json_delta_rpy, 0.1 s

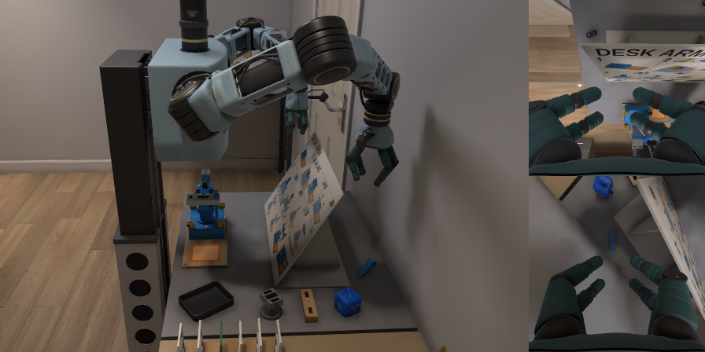R 466 -111 1079, 0 0 -100, -80 60 0, 35, tips 19 -26 131, 19 25 131, -19 26 131, -19 -26 131. L 323 200 1070, 0 0 -100, 0 -100 0, 34, tips 18 25 109, 19 -25 110, -19 -25 110, -19 25 109. Base. Camera 134 -1141 1572, 7 90 -43, 100 -7 2

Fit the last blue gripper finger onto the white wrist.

{"right": {"position": {"x": 2.1, "y": -0.3, "z": -24.0}, "grip": 0.31}, "left": {"grip": 0.31}}
